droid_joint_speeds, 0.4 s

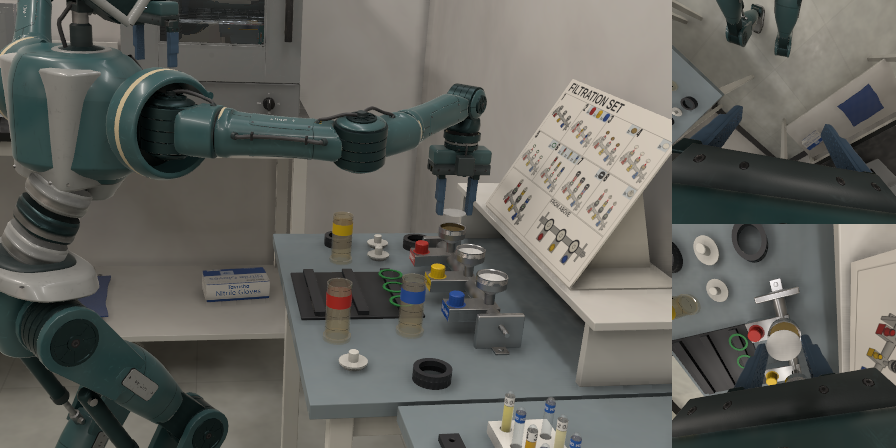R joints 88 55 -80 61 -95 97 -47, 544 -462 902, 0 0 -100, 79 -61 0, 47. L joints 144 48 -103 115 -46 101 -113, 309 184 1120, 0 0 -100, 0 100 0, 110. Torso joints 306. Base. Camera -724 -1324 1391, 69 64 -33, 69 -72 5

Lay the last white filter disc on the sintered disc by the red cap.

[-0.05, -0.01, -0.01, -0.02, 0.00, -0.06, -0.01, 0.57, 0.00, 0.00, 0.00, 0.00, 0.00, 0.00, 0.00, 0.00, 0.000, 0.000, 0.000, 0.000]
